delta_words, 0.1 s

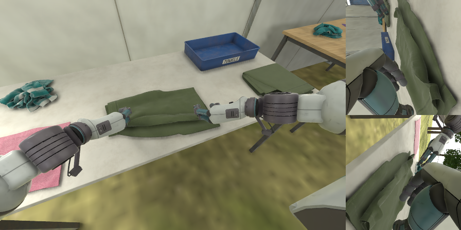R 143 448 392, -30 55 78, -93 0 -36, 43, tips 21 27 153, 30 90 155, 6 90 155. L -236 446 343, -30 56 77, -93 0 -36, 43, tips 21 -27 153, 30 -90 155, 6 -90 155. Base. Head -20 52. Camera 536, 0 78 62, 100 0 0

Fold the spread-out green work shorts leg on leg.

R left 3 up 5 away 3 tipnear 2 tipright 1 open 2t500499500i500501500m500501500 L up 5 away 2 tipnear 2 open 2t500501500i500499500m500499500
